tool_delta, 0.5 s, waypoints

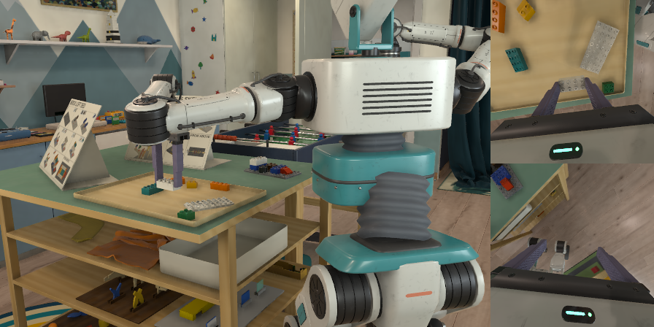R 455 161 1479, 0 100 0, 98 0 19, 128. L -217 314 1221, -1 100 0, 81 1 -59, 62. Base. Camera 394, 0 22 98, 100 2 0

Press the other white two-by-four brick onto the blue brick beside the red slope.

R500500500 L673515492500501569489 B500500500
